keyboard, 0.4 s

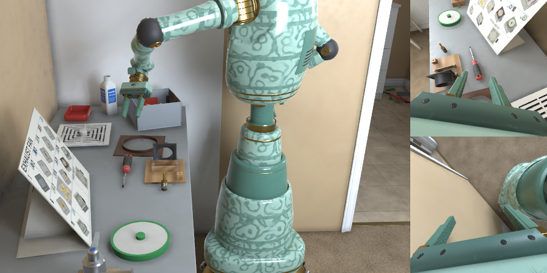R 360 780 2065, 35 94 6, -42 21 -88, 110. L -258 625 1569, -14 72 -68, -91 18 37, 49. Base. Camera 1579, 1 41 91, 100 -2 0

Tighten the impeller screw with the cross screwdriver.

L> a4 s42 k1 q15 j7 z4
